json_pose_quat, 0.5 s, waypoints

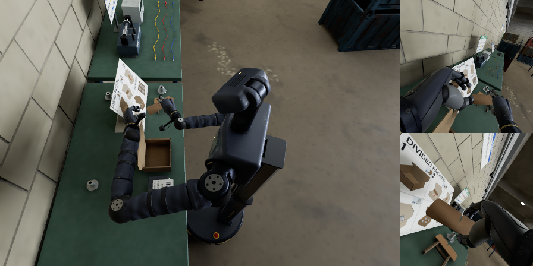R 520 -305 189, 52 -54 -66, 57 -35 74, 48, tips 16 15 124, 23 78 125, 6 78 125, -10 43 56, -22 42 51. L 538 -101 355, -15 -79 -60, -93 31 -18, 21, tips 15 -29 125, 24 -64 126, 6 -65 125, -10 -40 66, -22 -39 59. Base. Camera 98 477 1284, 10 -51 -85, -95 -30 7
{"right": {"position": [0.520, -0.305, 0.189], "rotation": [0.394, 0.814, 0.409, 0.120], "gripper": 0.048, "thumb": [0.016, 0.015, 0.124], "index": [0.023, 0.078, 0.125], "middle": [0.006, 0.078, 0.125], "ring": [-0.010, 0.043, 0.056], "little": [-0.022, 0.042, 0.051]}, "left": {"position": [0.538, -0.101, 0.355], "rotation": [0.311, 0.490, -0.747, 0.325], "gripper": 0.021, "thumb": [0.015, -0.029, 0.125], "index": [0.024, -0.064, 0.126], "middle": [0.006, -0.065, 0.125], "ring": [-0.010, -0.040, 0.066], "little": [-0.022, -0.039, 0.059]}, "base": [0.000, 0.000, 0.000]}

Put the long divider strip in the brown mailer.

{"right": {"position": [0.508, -0.241, 0.273], "rotation": [0.590, 0.620, 0.488, 0.170], "gripper": 0.033, "thumb": [0.015, 0.025, 0.123], "index": [0.024, 0.073, 0.124], "middle": [0.007, 0.073, 0.124], "ring": [-0.011, 0.044, 0.055], "little": [-0.022, 0.041, 0.051]}, "left": {"ring": [-0.010, -0.041, 0.066], "little": [-0.022, -0.039, 0.060]}}
